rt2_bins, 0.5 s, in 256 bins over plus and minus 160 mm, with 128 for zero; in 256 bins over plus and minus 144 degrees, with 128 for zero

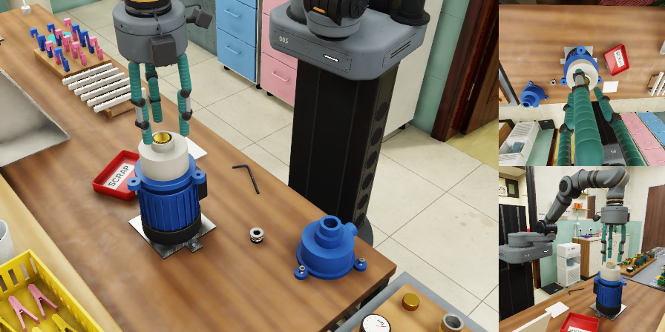R 613 80 235, 0 0 -100, 56 -83 0, 54. Base. Camera 1048 639 732, -58 -50 -64, -66 75 1

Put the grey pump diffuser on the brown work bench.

0 129 126 112 128 128 128 148 128 128 128
